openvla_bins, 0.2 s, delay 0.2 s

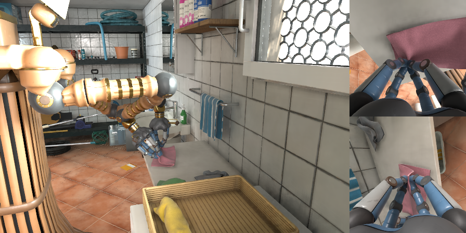R -94 207 1393, 67 74 6, -44 33 84, 2, tips 0 -10 181, 13 3 180, 2 11 181, -10 -2 184. L -90 175 1580, 1 97 25, 58 20 -79, 1, tips 0 8 178, 11 0 180, -1 -12 179, -10 -1 179. Base. Camera 611, -1 -97 -25

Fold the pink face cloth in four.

128 128 128 128 128 128 0 128 128 128 128 128 128 128 128 128 128 128 128 128 128 128 128 128 128 0 128 128 128 128 128 128 128 128 128 128 128 128 128 128 128
